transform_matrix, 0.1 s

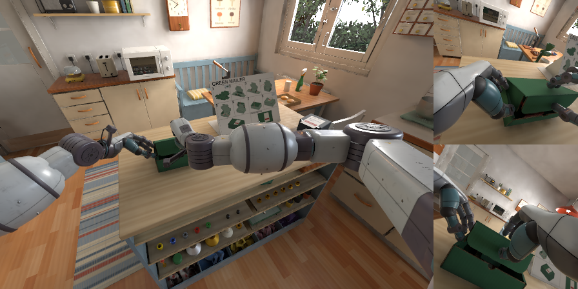R 796 -67 137, 62 5 -79, 78 7 62, 36, tips 21 29 153, 30 86 155, 5 86 155. L 826 57 84, 0 -73 -69, -99 -7 7, 47, tips 24 -25 153, 31 -93 154, 6 -93 154. Base. Head -19 38. Camera 205 -28 551, 75 -26 -61, -33 -95 0
right matrix: -0.085 0.783 0.616 0.796 0.996 0.065 0.054 -0.067 0.002 0.619 -0.786 0.137; gripper: 0.036; thumb: 0.021 0.029 0.153; index: 0.030 0.086 0.155; middle: 0.005 0.086 0.155
left matrix: 0.104 -0.995 0.005 0.826 -0.681 -0.075 -0.728 0.057 0.725 0.073 -0.685 0.084; gripper: 0.047; thumb: 0.024 -0.025 0.153; index: 0.031 -0.093 0.154; middle: 0.006 -0.093 0.154
base: 0.000 0.000 0.000
head: -0.331 0.661

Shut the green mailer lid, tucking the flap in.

right matrix: -0.085 0.790 0.608 0.804 0.996 0.068 0.050 -0.068 -0.002 0.610 -0.793 0.130; gripper: 0.035; thumb: 0.022 0.031 0.153
left matrix: 0.116 -0.993 0.004 0.826 -0.689 -0.083 -0.720 0.055 0.716 0.081 -0.694 0.071; gripper: 0.049; thumb: 0.021 -0.023 0.153; index: 0.030 -0.093 0.154; middle: 0.006 -0.092 0.154
head: -0.330 0.661
